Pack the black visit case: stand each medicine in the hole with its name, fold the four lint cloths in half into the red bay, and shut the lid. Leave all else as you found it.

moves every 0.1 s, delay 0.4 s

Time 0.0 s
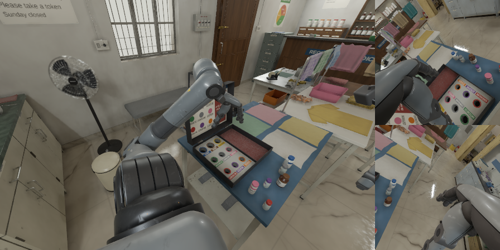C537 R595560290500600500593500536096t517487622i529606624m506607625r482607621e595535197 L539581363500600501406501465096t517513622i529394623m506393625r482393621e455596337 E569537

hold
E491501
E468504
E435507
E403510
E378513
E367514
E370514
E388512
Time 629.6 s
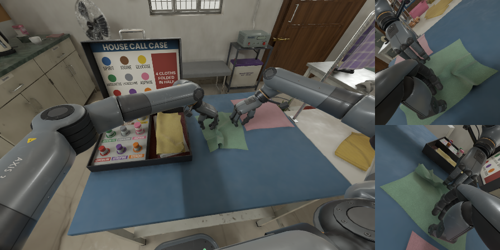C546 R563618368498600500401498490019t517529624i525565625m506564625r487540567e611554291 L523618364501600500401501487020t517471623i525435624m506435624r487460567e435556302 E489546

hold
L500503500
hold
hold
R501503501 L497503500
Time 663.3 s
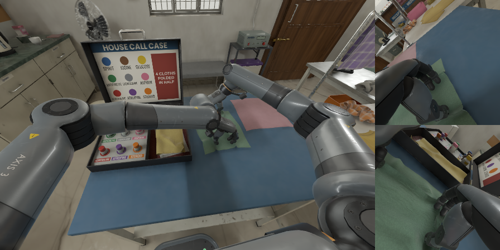C546 R531622386500600500402500481050t518513623i527581624m506576624r487541566e585564313 L539621345502600500402502482046t517482623i527418624m506422624r487460567e436553303 E489546

R501500500i500499500m500503501r500499502 Lt500505500i500502500m500500501r500500501
Rm500505501 Lm500498501
Rt500496501i500499500
Rt500501500i500499500m500499500 L500500499t499501501i500501500m500501500
R504498500m500499500 L505498500t500497500
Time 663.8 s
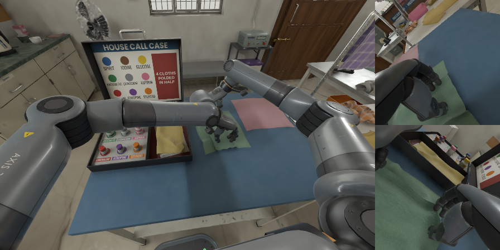C546 R530618386500600500402500481032t517526622i526576624m506572623r487540564e586563313 L539617345502600500402502482034t518474623i526422625m506425624r487460564e436551303 E489546

R511495502t501507499i500497500m500497500r500501499 L511495501t500499500m500501500e513495502
R511496502t500501500r500501500 L510495501t500497500i500502500m500502500
Rt500504500 L505498500t500493499i500504499m500504499r500500499
Rt500498500m500500501r500500501 Lt500501500i500502500m500501500r500500501
Rt500498500 Lt500502500
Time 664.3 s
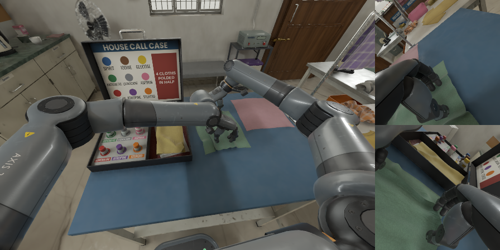C546 R531617386500600500402500481041t517518623i526576624m506576624r487540566e586563312 L540617345502600500402502482041t517481624i526424625m506424625r487460566e437551302 E489546

Lr500500501
hold
hold
R500500500
hold
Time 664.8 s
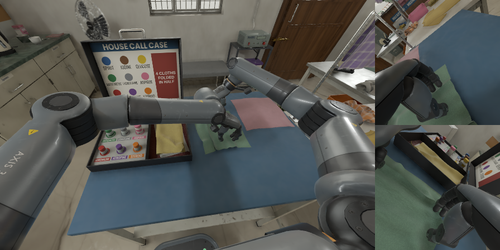C546 R534616386500600500402500481037t517521623i526574625m506574625r487541567e587562312 L542616345502600500402502482036t517479623i526426625m506426625r487460567e439550303 E489546

hold
L498504501500501501500t500499500i500501500m500501500
L497508501
L498508501500501501500t501492499i500504499m500504499r500500499
L499506500t500498500i500502500m500502500
Lt500496500i500502500m500502500
Lt501488497i499507499m500507498r500500498
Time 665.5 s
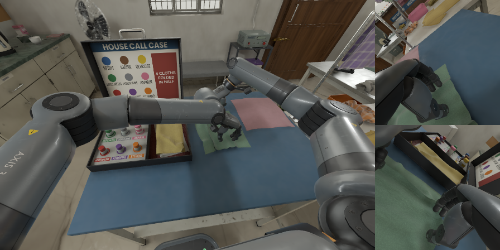C546 R534616387500600500402500481038t517520623i526574625m506574625r487540567e587562312 L542616345501600500401501483037t517480623i526426625m506426625r487460567e439550303 E489546

Lt499500500i500501500m500501500r500500501
Lt500493498i500504499m500504499r500500499
Lt499506502i500498501m500499501r500500501
hold
L500500500r500500501
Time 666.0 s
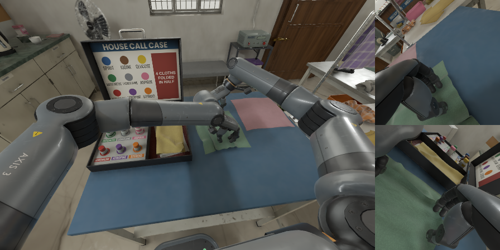C546 R534616386500600500402500481038t517520623i526574625m506574625r487540567e587562312 L541619345500600500401500484026t517473623i526431624m506431624r487460566e440551303 E489546

L500503500500500499500
L500505500
L500506500
L500505500
hold
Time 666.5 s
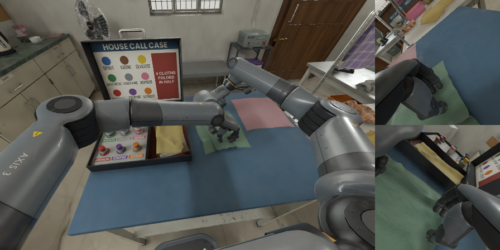C546 R534616387500600500402500481038t517520623i526574625m506574625r487540567e587562312 L541619345500600500401500484027t517475624i526431625m506432624r487460566e440551303 E489546

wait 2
Lt500493500i499506500m500504501
Lm500504500
L500504500i499507500m500505500
Lt501493499i500502499m500506499
Lt501493499m500505500
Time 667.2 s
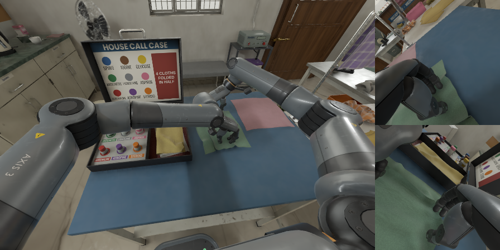C546 R534616387500600500402500481038t517520623i526574625m506574625r487540567e587562312 L541621345501600500401501484027t516475624i525431625m506432624r487460566e440553303 E489546

Li500501499m500505500
Lt500495500m500505501
Lt500495500i500502500m500505500
Lt500494500m500501500
Lt500493499m500500499
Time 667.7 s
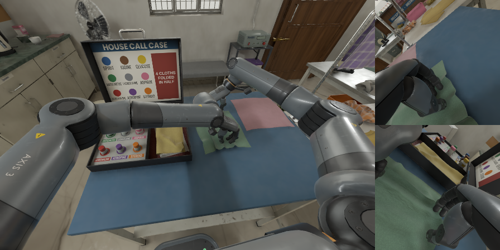C546 R534616387500600500402500481038t517520623i526574625m506574625r487540567e587562312 L542620346502600500401502484015t517468624i525433625m506440624r487460566e440553303 E489546

Lt501494498i500503499m500503499
Lt501487495i499508498m500508497r500500498
Lt502480492i499511497m500511495r500500497
Lt503479492i499509497m500512495
Lt502486494m500509496r500500497
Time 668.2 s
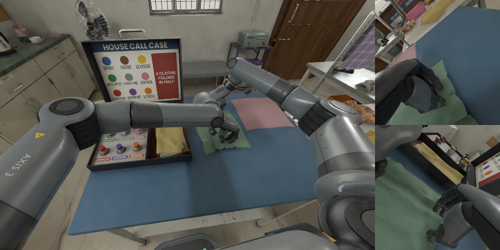C546 R534616387500600500402500481038t517520623i526574625m506574625r487540567e587562312 L541620346501600501401501484010t516465625i525434625m506442625r487460566e440553303 E489546

Lt502491496r500500497
hold
Lr500500497
L499501500
L500499500r500499497
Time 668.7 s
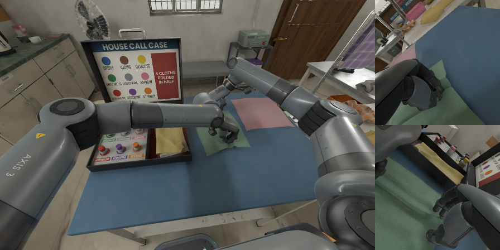C546 R534616387500600500402500481038t517520623i526574625m506574625r487540567e587562312 L541621345501600500401501484000t517450620i525442623m506449623r487460563e440553303 E489546

R500500500
L501498500r500499498
Lr500499499
Lr500499499
L500499500r500499499
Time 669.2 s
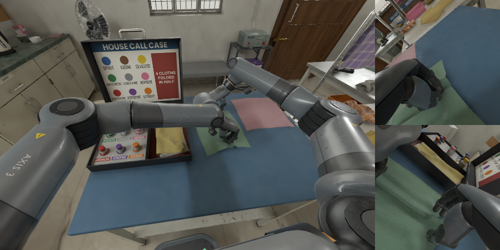C546 R534616386500600500402500481038t517520623i526574625m506574625r487540567e587562312 L541621345501600500401501484000t518450620i525441623m506449623r487459558e440553303 E489546

L500498500
hold
hold
hold
L499498500
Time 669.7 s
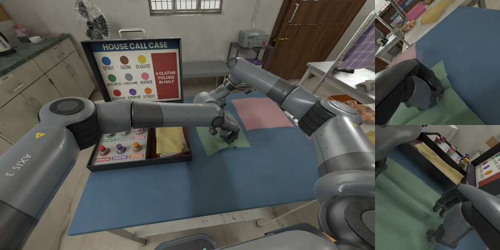C546 R534616386500600500402500481038t517520623i526574625m506574625r487540567e587562312 L542620345501600500401501484000t518450620i525441623m506449623r486458557e440553303 E489546

L499495500
L499493500t499509504i500497502m500499502r500502510
L499492499t499506504i500500502m500502502
L499492499i500501501
L499493500t499503502i500505500m500499500r500500503
L499496500t499503501i499506500m500499500
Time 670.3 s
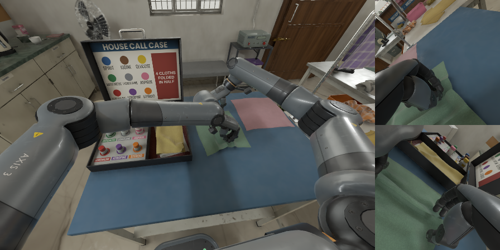C546 R534616386500600500402500481038t517520623i526574625m506574625r487540567e587562312 L541618345501600500401501484000t518451620i525441623m506449623r486458557e440552303 E489546

hold
Lt499501500
Lt499498499i500502499m500501499r500500499
hold
Lr500500498
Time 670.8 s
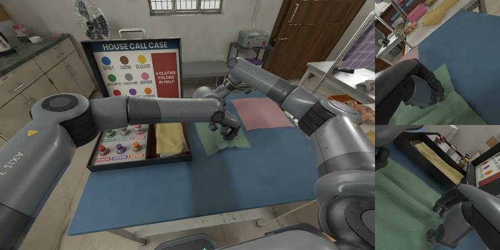C546 R534616386500600500402500481038t517520623i526574625m506574625r487540567e587562312 L541615345501600500401501484000t518456624i524443625m506449625r487460567e439550303 E489546

Lt500497499i500502499m500501499r500500498
Lr500500497
R499499499500500501500t500496500i500504500m500504499 L499499500500500501500t500498499i500501499
R493496496499501506500t500491500i501509500m500509499 L498496499499500507500t499510501i501491501m500489502r500499500
R489494494498502509500t500486500i501514500m500514499 L497493499498500511500t500525503i502477502m500475503r500500503
R493496496499501506500t500484500i501516500m500515500 L498495499499500508500t500537501i503466500m500465501r500500504
Ri501511500m500511500 Lt500534499m500468499
Li502484498m500481498
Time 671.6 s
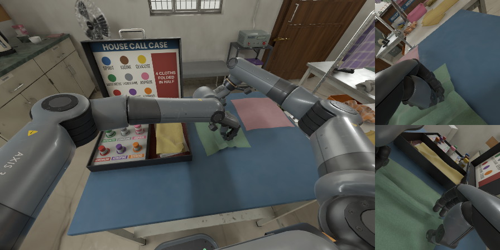C546 R534616386499600500402499481040t517519623i526575625m506575625r487540567e587562312 L541615345500600500401500484000t518456623i524444625m506449624r487460563e439550303 E489546

Lm500491498
Lm500497499
hold
Lt500501500
R500501500 L500501500
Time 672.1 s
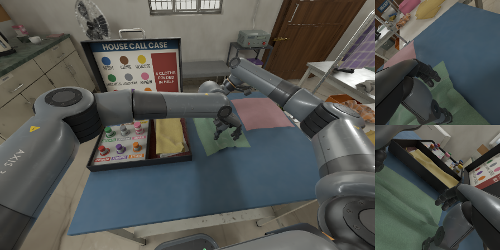C546 R530614385490600498402490483076t517501623i528593625m506593624r487540567e588563311 L540613345490599499402490484070t517496624i528409625m506409625r487460567e443547303 E489546

R500507500 L500507500
R500512500 L500512500
R500509500 L500509500
R499502500500500501500
hold
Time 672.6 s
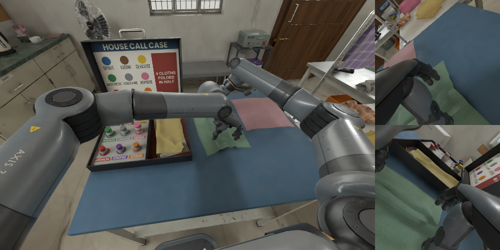C546 R530615385490600498402490483077t517500623i528593625m506594624r487540567e588563311 L540614345490599499402490484077t517500624i528407625m506407624r487459567e443547303 E489546

R500499499
hold
R500501500
R500504500 L500503500
R500506500 L500506500
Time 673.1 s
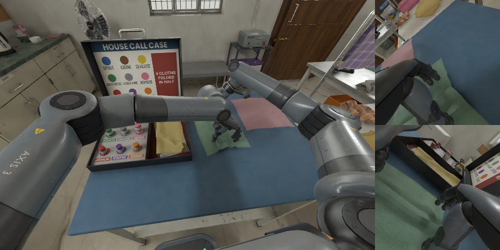C546 R530618385490599498402490483077t517500623i528593625m506594624r487540567e588565311 L540617345490599499402490484077t517500624i528407625m506407624r487459567e443549303 E489546

R500506500 L500507500
R499505500 L499506500
R496503499 L496503499
R493501499 L492502498
R490501498t500501501 L490502498m500501501
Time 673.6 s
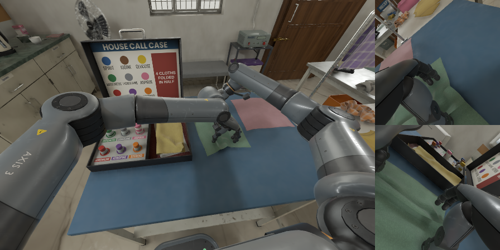C546 R530619385490599498402489483077t517500623i528593625m506594624r487540567e588566311 L540619345490599499402489484077t517500624i528407625m506407624r487459567e443550303 E489546

R488501498 L488502498m500503501
R488501498 L486502498m500505501e491496500
R488501499t501505501 L486502498m500506501
R488501499t501506501 L487502499m500507500
R489501499t501507501 L489502499m500507500
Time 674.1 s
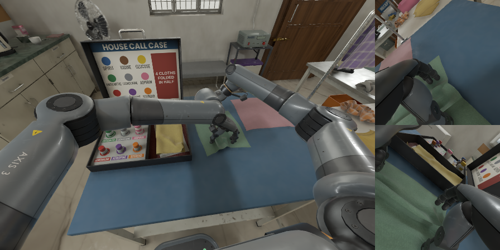C546 R527620384490599498402490483081t516497623i528593625m506594624r487540567e587566311 L537619345491600499402491484080t517500624i528407625m506402624r487459567e440550303 E489546

R493501499 L493502499m500507500
Rt500508501 L496502500499499501500
Rt500508501 Lm500505500
Rt500508501 L498502500499500501500
Lm500505501
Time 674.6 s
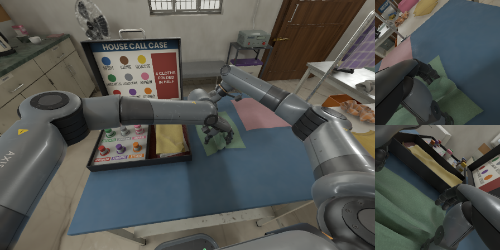C546 R522620384491600498402490483081t517496623i528593625m506594624r487540567e585567312 L531619344491600499402491484078t517500624i528407625m506406624r487459567e435549302 E489546

Rt501508500 Lm500504501
R500501500t500503500i500497500m500496500
R503499501500500500500t500499500i499491500m500491500
R505498501i499488500m500488500
R505498502500500499500i499488500m500488500
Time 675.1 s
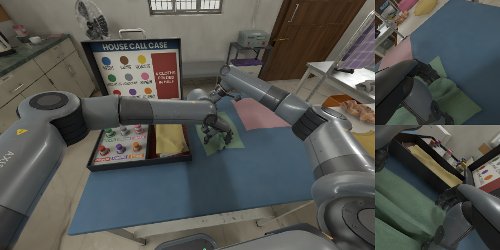C546 R521620384491600498402490483079t517499624i528593625m506594624r487540567e585567312 L531619344490600499402490484077t517500624i528407625m506407625r487459567e434549302 E489546

R504500501i499489500m500488500 Lm500503500
R503500501500500499500t500510501i500498500m500499500r500500499
R503500501500500498500t500503500i500498500m500499500r500499500
R503500501t500506500i500497500m500497500
R502501501501500498500t500508499r500500501
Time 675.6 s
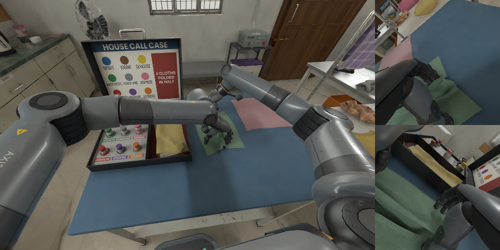C546 R523620384492600498402491483065t517499624i527580625m506580624r487540567e585566312 L531619344491600499402490484077t517500624i528407625m506407625r487459567e434549302 E489546

R502501501t500510500m500497500e502496499
R502501500500500499500t500511500e502495499 Lm500503500
R503501500500500498500t500506500i500497500m500497500r500500499
Rt501516498i499491498m500492498r500500497
R502500501500500498500t500503500i500501500m500501500r500500499
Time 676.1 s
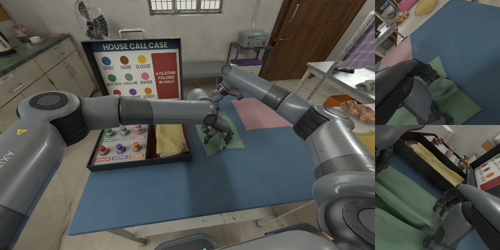C546 R525620384495600499402495483049t517509624i526574625m506574624r487540567e586566312 L531619344491600499402490484077t517500624i528407625m506407625r487459567e434549302 E489546

R503500501t500501500r500500501
R502501500500500499500m500505501 Lm500502501
hold
R500500500
hold
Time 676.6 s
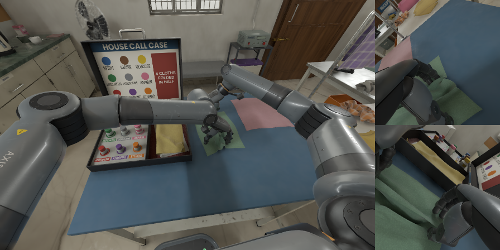C546 R527620385498600499402498483032t517522623i526570624m506571624r487540565e586564312 L531619344490600499402490484077t517500624i528407625m506407624r487459567e434549302 E489546

Lm500502500
hold
Rt500504500i500496500m500497500
R501500500t500505500i500495500m500496500
R501500500500500499500t500505500i499495500m500496500
R501501501t500504500i499495500m500496500
R501500501t500504500i499495500m500496500
R501500500t500504500i499494500m500496500
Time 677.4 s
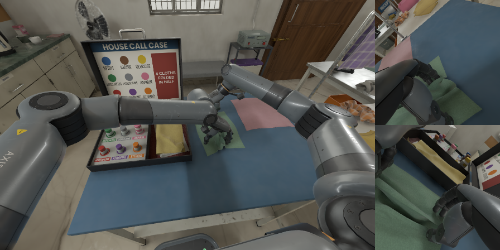C546 R527621385498600499401498483034t517522624i526572625m506572624r487540567e586564312 L531619344490600499402490484077t517500624i528407625m506407625r487459567e434549302 E489546

R501500500t500504500i499494500m500496500
R502500500t500504500i499494500m500496500
R502500501t500504500i499494500m500496500
Rt500504500i499494500m500496500 Lm500501500
R501500500t500504500i499494499m500495500
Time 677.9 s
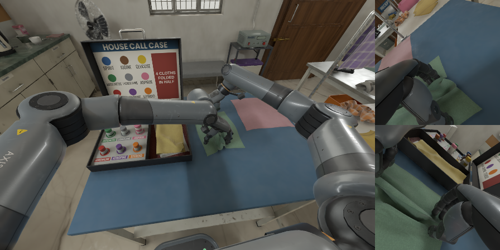C546 R528621385499600499401499483021t517528624i525564625m506566624r487540567e586564312 L531619344490600499402490484077t517500624i528407625m506407624r487459567e434549302 E489546

R501500500t500504500i499493499m500495500
R501500500t500505500i499494500m500495500
R501500500t500505500m500495500 Lm500502501
R502500501t500506500i500495499m500495500
R502501501t500507499m500495500
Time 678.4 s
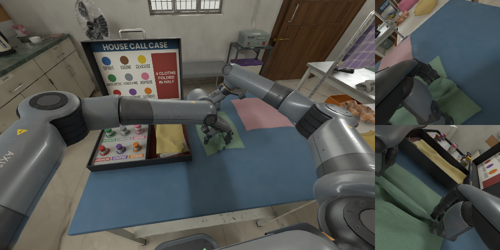C546 R529621385499600499401499483007t517534624i524555625m506560624r487540567e586564312 L531619344490600499402490484077t517500624i528407625m506406624r487459567e434549302 E489546

Rt500508499i500497499m500495500
R501501500t500504499m500494500
Rt501507498i500495499m500498499
Rt501512496i499493497m500496497r500500498
Rt502516495i499491497m500495496r500500497
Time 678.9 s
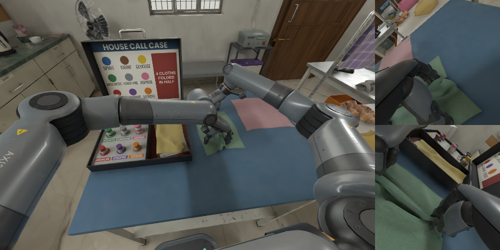C546 R529620385499600499401499483000t516536625i524552625m506553625r487540567e586564312 L531619344490600499402490484077t517500624i528407625m506406625r487459567e434549302 E489546

hold
Rm500496498r500500497
Rr500500497 L499501500499500502500
Rr500500497 L501495501499500505500
Rr500500497 L503491501499500507500m500502500
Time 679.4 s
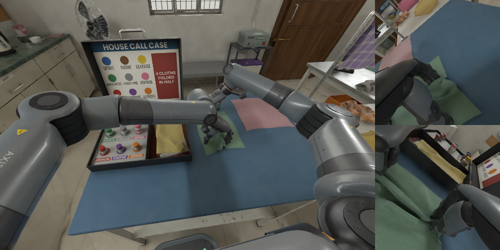C546 R530621385499600499401499483000t516537625i524551625m506551624r487540565e587564312 L531619344491600499402490484077t517500624i528407625m506406625r487459567e434549302 E489546

Rr500500497 L503493500499500505500
Lm500499499
Rr500501498
hold
Rr500501499 L501499501500500501500t500497500i500504500m500504500
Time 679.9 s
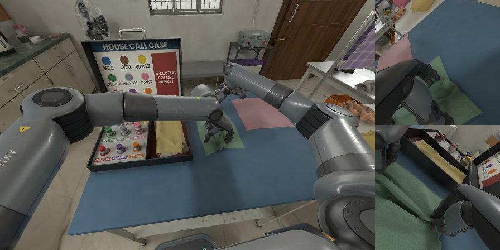C546 R530620385499600499401499483000t516537625i524551625m506551624r487540560e587564312 L531617344484599498403484484077t517500624i528407625m506408625r487459567e437547303 E489546

Rr500501499 L502496501499500505500t500491500i499510500m500510500
Rr500501499 L504493501499500507500t500488500i499513500m500512500
Rr500501499 L505495501t500488500i499512500m500512500
L504499500t500489500i499512500m500512500
L502501501t500490500i499511500m500511500
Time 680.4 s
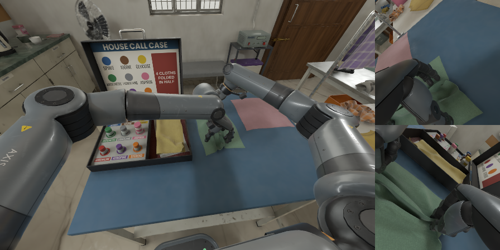C546 R530620385499600499401499483000t516537625i524551625m506551624r487541558e587564312 L532616344482598497403481484073t517499624i528409625m506409624r487459567e439546303 E489546

L502501501t500491500i500505500m500505500
L503501500t500501500m500500501
L503501500t500494499i500505499m500504499r500500499
L503501501t500499500i500502500m500502500r500501500
L503501501t500495499i500502500m500503499
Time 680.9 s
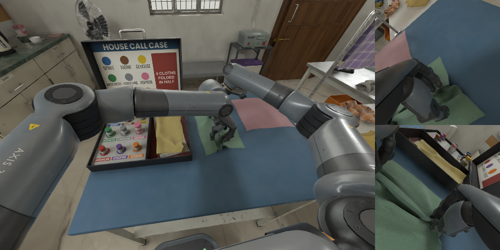C546 R530620385499600499401499483000t516537625i524551625m506551624r486543557e587564312 L533615344477597496404476484037t517481624i526428625m506428624r487459567e444545303 E489546

L503501501t501488497i500505499m500506498r500500498
L503501501t500498500i500501500m500501500r500499500
L503501500t500494500i500503500m500503500r500499498
L503501500t499505502i500496501m500496502r500500501
L503501501t500504501m500497501
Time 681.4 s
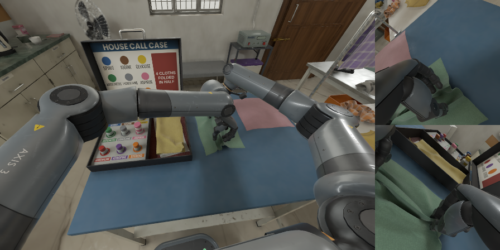C546 R530620385499600499401499483000t516537625i524551625m506551624r486543557e587564312 L535615345477597496404476484029t517476623i526431624m506431624r487460567e446546303 E489546

L503501501
L503501500
L503501500
hold
hold
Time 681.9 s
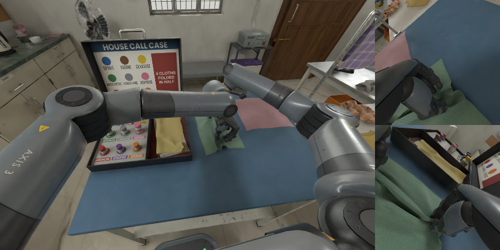C546 R530620385499600499401499483000t516537625i524551625m506551624r486543557e587564312 L537616345477597496404476484027t517475624i526431625m506431625r487460566e447546303 E489546

hold
L500502500500500497500
L499504500501500493500e488502501
L498506500502500490500
L497506500502499489500
L497506500502500490500
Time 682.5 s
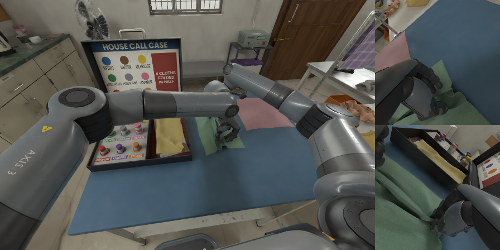C546 R530620385499600499401499483000t516537625i524551625m506551624r486543557e587564312 L538616345477597496404476484029t517476624i526430625m506430625r487460566e449547303 E489546

L498506500501500491500
L499504499501500493500
hold
L500500500500500499500
hold
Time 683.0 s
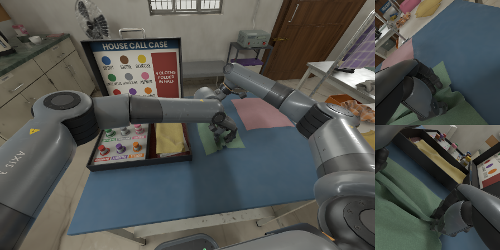C546 R530620385499600499401499483000t516537625i524551625m506551624r486543557e587564312 L537619345493600499402493484029t517476624i526430625m506430625r487460566e439550303 E489546

hold
Lt500496500i500503500m500503500
Lt500494500i499505500m500505500
L501501501t500494500i499506500m500505500
Lt500495500i499506500m500505500
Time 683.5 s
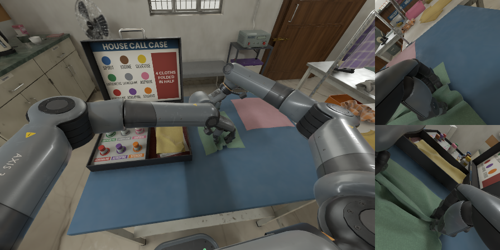C546 R530620385499600499401499483000t516537625i524551625m506551624r486543557e587564312 L537620345500600500401500484029t517476624i526430625m506430625r487460566e436552302 E489546

L500500500t500496500i499506500m500505500
Lt500496500i499506500m500505500
Lt500495500i499506500m500506500
Lt500495500i499506500m500506500
Lt500495500i499507500m500506500
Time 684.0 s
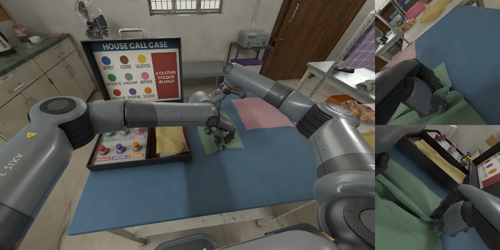C546 R530620385499600499401499483000t516537625i524551625m506551624r486543557e587564312 L537620345500600500401500484016t517469624i525437625m506437625r487460566e436552302 E489546

Lt500495500i499507500m500506500
Lt500494499i499508498m500506499
Lt500493499m500507499
Lt500495499i500504499m500503499
Lt501490497i499506498m500504498r500500499
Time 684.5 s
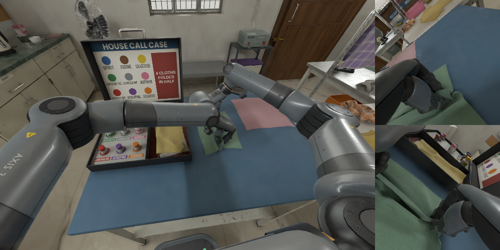C546 R530620385499600499401499483000t516537625i524551625m506551624r486543557e587564312 L537620345500600500401500484003t517464624i524445626m506445625r487460566e436552302 E489546

Lt502485495i499508497m500506496r500500497
Li499509497m500506497
Lr500500497
Lt502486496r500500497
hold
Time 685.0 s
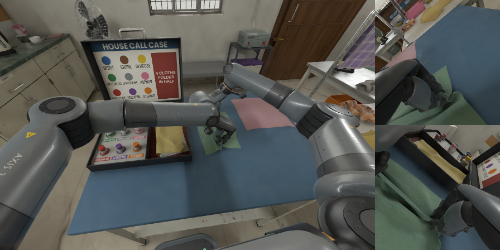C546 R530620385499600499401499483000t516537625i524551625m506551624r486543557e587564312 L537620345500600500401500484000t516463625i524448625m506449625r487460566e436552303 E489546

L501501501r500500497
hold
Lr500499497
hold
L501501500r500499498
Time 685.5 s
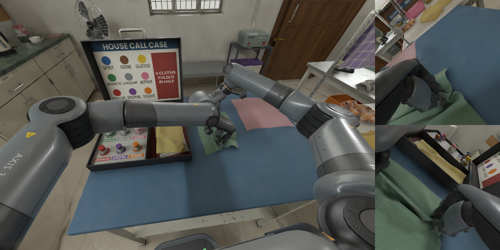C546 R530620385499600499401499483000t516537625i524551625m506551624r486543557e587564312 L537620345500600500401500484000t516463625i524448625m506449625r487460561e436552303 E489546

Lr500499498
Lr500499499
L501501500r500499499
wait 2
R500497500t502520493i499490496m500493497 L501497500t503481494i499511496m500508496r500500501
R500493500500500499500t503524491i499488495m500492495 L500492500t503477492i499513495m500510495
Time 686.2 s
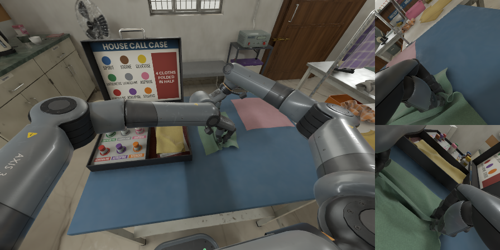C546 R530620385499600499401499483000t516537625i524551625m506551624r486543557e587564312 L538620345500600500401500484000t516463625i524449625m506449625r486457556e437552303 E489546

R500488501 L499488500
R500484500501501499500 L499485499r500500499
R500483499 L498484499
R500484500e502497498 L499483499500501500500e497490500
R500484500e501492500 L499484499e499490499
R500485499499501500500e502489500 L498484499500501500500e497492499
R501484500 L498484499e496494499
